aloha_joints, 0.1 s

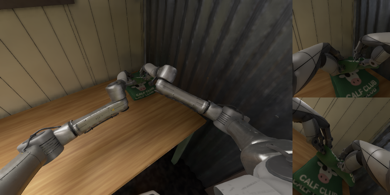R joints 38 40 -39 102 17 -47 40, 768 -166 137, 47 15 -87, 81 33 49, 0, tips 18 46 132, 26 61 136, 7 63 136, -11 57 132. L joints 51 20 -60 88 -9 -52 107, 757 -91 132, 44 -55 -71, -90 -20 -40, 3, tips 18 -46 132, 26 -64 136, 7 -65 136, -11 -58 131. Torso joints 693. Base. Head -14 45. Camera 136 -21 594, 69 -17 -71, -25 -97 0
[0.885, 0.348, -1.049, 1.537, -0.160, -0.914, 1.871, 0.03, 0.018, -0.046, 0.132, 0.026, -0.064, 0.136, 0.007, -0.065, 0.136, -0.011, -0.058, 0.131, 0.662, 0.693, -0.677, 1.786, 0.292, -0.814, 0.697, 0.00, 0.018, 0.046, 0.132, 0.026, 0.061, 0.136, 0.007, 0.063, 0.136, -0.011, 0.057, 0.132, 0.693, 0.000, 0.000, 0.000, -0.248, 0.779]

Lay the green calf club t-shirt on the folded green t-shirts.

[0.868, 0.339, -1.067, 1.544, -0.163, -0.940, 1.881, 0.00, 0.020, -0.069, 0.121, 0.022, -0.046, 0.128, 0.006, -0.054, 0.131, -0.011, -0.058, 0.131, 0.635, 0.702, -0.688, 1.797, 0.294, -0.809, 0.690, 0.00, 0.020, 0.070, 0.121, 0.022, 0.043, 0.128, 0.006, 0.054, 0.131, -0.011, 0.056, 0.131, 0.693, 0.000, 0.000, -0.001, -0.248, 0.779]
